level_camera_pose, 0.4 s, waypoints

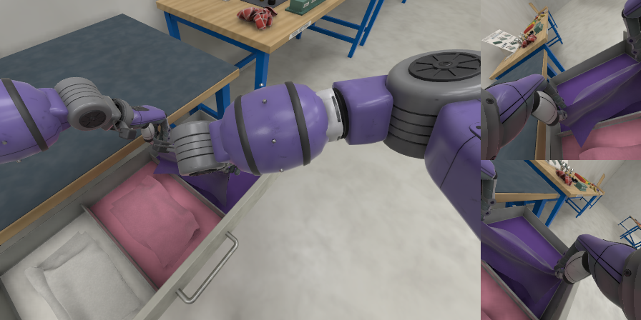R -33 448 296, -1 100 -2, 42 2 91, 0, tips 16 44 123, 22 53 126, 3 50 125, -12 47 122. L -213 450 381, -1 100 -3, -46 -3 -89, 1, tips 15 -40 123, 21 -55 125, 4 -56 125, -13 -50 122. Base. Head 6 54. Camera 1278, 0 81 58, 100 0 0
R492612324499600498542502591000t500500500i500500500m500500500r500500500 L447612345499600497454497411001t500500500i500500500m500500500r500500500 B500500500 E500500

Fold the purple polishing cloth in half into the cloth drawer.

R494618326497600494539506592000t503520491i498482492m501493496 L448618346498600494457494410000t503478490i498514495m500507497
